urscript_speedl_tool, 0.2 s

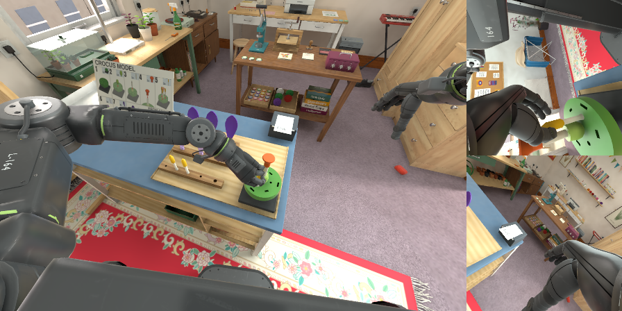R 357 258 307, 0 100 0, 12 0 99, 81, tips 13 -10 103, 18 89 104, 3 90 105, -11 90 102, -24 88 86. L 66 414 255, 61 72 32, -45 -2 89, 21, tips 12 -22 105, 20 -55 106, 5 -56 106, -8 -34 53, -18 -33 48. Base. Head 7 52. Camera 589, 0 79 62, 100 0 0

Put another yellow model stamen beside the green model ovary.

speedl(in_tool([0.000, 0.000, 0.000, 0.00, 0.00, 0.00]), a=5) # right
rq_move(0) # right
set_thumb([0.000, 0.000, 0.000]) # right
set_index([0.000, 0.000, 0.000]) # right
set_middle([0.000, 0.000, 0.000]) # right
set_ring([0.000, 0.000, 0.000]) # right
set_little([0.000, 0.000, 0.000]) # right
speedl(in_tool([0.054, 0.049, -0.147, -0.06, -0.02, -0.07]), a=5) # left
rq_move(173) # left
set_thumb([0.000, 0.019, 0.000]) # left
set_index([0.000, -0.019, 0.000]) # left
set_middle([0.000, -0.022, 0.000]) # left
set_ring([0.000, -0.005, 0.004]) # left
set_little([0.000, 0.000, 0.000]) # left
set_base([0.000, 0.000, 0.00])
set_head([0.00, 0.00])
